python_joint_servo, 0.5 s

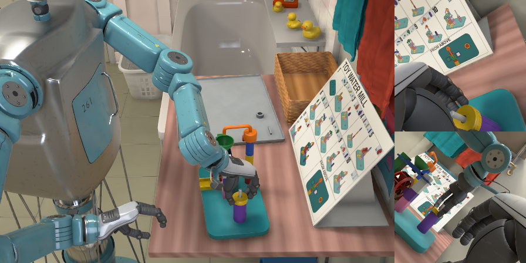R joints 40 74 -110 130 -80 -57 124, 310 -205 98, 60 30 -74, 66 34 67, 36, tips 15 21 125, 21 72 125, 5 73 126. L joints 71 -17 -89 53 32 -96 109, 507 -74 100, 0 0 -100, -79 -61 0, 35, tips 15 -22 125, 22 -72 125, 4 -71 126. Torso joints 398. Base. Camera 579 -925 930, -16 79 -59, 98 18 -4
right.servo_j([0.695, 1.293, -1.927, 2.272, -1.396, -0.995, 2.171])
right.gripper.move(0.036)
right.move_thumb(0.015, 0.021, 0.125)
right.move_index(0.021, 0.072, 0.125)
right.move_middle(0.005, 0.073, 0.126)
left.servo_j([1.233, -0.294, -1.551, 0.931, 0.567, -1.672, 1.901])
left.gripper.move(0.035)
left.move_thumb(0.015, -0.022, 0.125)
left.move_index(0.022, -0.072, 0.125)
left.move_middle(0.004, -0.071, 0.126)
torso.move(0.398)
base.move(0.000, 0.000, 0.000)

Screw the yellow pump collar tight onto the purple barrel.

right.servo_j([0.695, 1.294, -1.927, 2.274, -1.395, -0.994, 2.169])
right.move_index(0.021, 0.073, 0.125)
right.move_middle(0.004, 0.072, 0.125)
left.servo_j([1.273, -0.037, -1.630, 1.310, 0.578, -1.375, 1.531])
left.gripper.move(0.017)
left.move_thumb(0.016, -0.031, 0.123)
left.move_index(0.021, -0.064, 0.124)
left.move_middle(0.005, -0.065, 0.124)
